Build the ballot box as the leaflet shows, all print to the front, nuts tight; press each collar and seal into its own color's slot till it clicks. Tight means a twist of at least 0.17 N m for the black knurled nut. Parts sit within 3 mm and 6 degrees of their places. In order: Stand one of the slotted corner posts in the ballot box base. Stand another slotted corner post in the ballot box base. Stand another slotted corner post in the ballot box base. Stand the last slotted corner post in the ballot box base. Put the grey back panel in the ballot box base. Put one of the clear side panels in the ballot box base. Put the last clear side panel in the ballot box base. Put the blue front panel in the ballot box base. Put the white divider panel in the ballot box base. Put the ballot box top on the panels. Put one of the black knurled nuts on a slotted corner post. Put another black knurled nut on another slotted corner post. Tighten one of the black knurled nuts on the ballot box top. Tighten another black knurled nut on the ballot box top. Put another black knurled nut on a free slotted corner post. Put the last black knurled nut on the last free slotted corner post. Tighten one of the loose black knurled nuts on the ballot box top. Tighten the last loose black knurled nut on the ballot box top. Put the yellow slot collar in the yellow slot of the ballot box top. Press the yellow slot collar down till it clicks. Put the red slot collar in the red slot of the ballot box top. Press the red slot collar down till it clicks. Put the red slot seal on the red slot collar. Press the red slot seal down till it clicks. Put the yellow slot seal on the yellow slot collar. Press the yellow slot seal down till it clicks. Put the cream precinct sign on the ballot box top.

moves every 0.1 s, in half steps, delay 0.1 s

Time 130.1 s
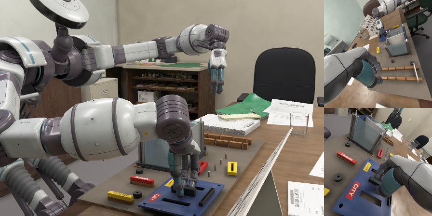C512 R517607487501600500545500589025t521536653i534581655m509581655e399567472 L557565632500600500498500600018t521461654i534422654m509423654e503527754

Rt500505500i500493500m500494500
Rt500505500i500493500m500494500
Rt500505500i500494500m500495500
Rt500500499i500498499
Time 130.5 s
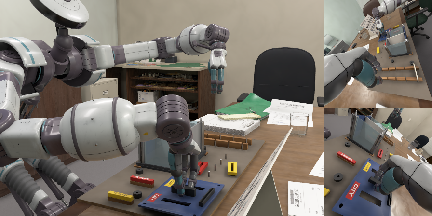C512 R517606487501600500545499589012t521542654i534574656m509574655e399567472 L557565632500600500498500600018t521461654i534422654m509423654e503527754

Rt500505498i499496498m500498498
Rt501509497i499495498m500496498
Rt501513496i499494498m500495497
Ri499494498m500495498
hold
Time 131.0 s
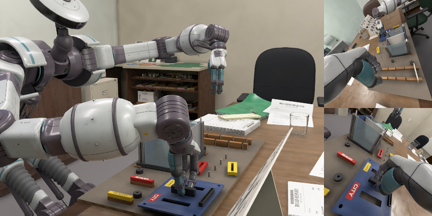C512 R517607487501600500545499589009t522543653i534573655m509573654e399567472 L557565632500600500498500600018t521461654i534422654m509423654e503528754

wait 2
R500484500
R500466500
R500434500
R500412500e510462493
R501392502e514454493
